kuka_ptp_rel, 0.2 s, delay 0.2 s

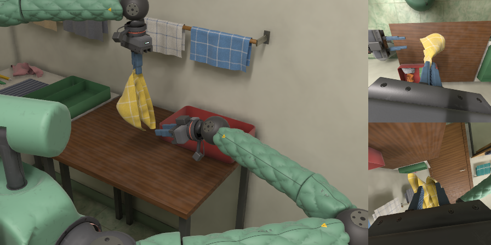R joints 97 52 -89 125 -45 26 -41, 614 17 207, -1 95 -30, -100 -1 1, 30. L joints 143 38 -114 106 -49 92 45, 642 139 382, 1 0 -100, 24 97 0, 2. Torso joints 456. Camera -357 -710 903, 73 48 -48, 56 -83 2

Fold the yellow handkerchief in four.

L: GRIP(3.0)
